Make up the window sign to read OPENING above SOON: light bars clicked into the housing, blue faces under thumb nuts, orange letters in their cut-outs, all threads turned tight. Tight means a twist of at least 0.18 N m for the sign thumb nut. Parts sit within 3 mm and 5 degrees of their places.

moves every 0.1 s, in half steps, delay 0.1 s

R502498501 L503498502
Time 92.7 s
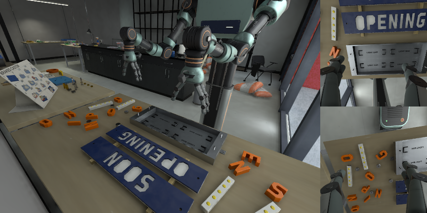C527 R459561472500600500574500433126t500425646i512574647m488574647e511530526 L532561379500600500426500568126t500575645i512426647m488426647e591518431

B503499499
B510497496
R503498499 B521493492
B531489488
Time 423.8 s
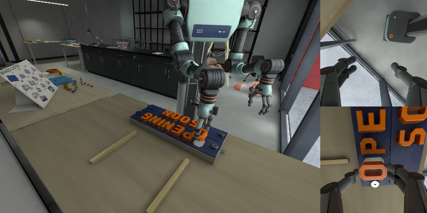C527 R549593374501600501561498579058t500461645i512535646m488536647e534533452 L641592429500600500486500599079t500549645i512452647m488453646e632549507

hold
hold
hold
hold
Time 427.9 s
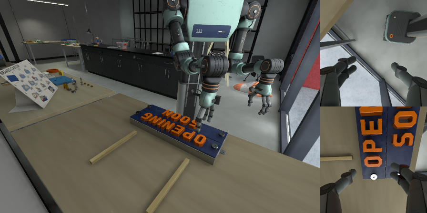C527 R549582375500600500559500580077t500452645i512546646m488546646e536533453 L641591429500600500486500599079t500549645i512452647m488453646e632549507

hold
hold
hold
hold
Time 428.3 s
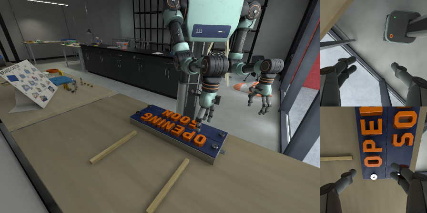C527 R549582375500600500559500580077t500452645i512546646m488546646e536533453 L641591429500600500486500599079t500549645i512452647m488453646e632549507

done
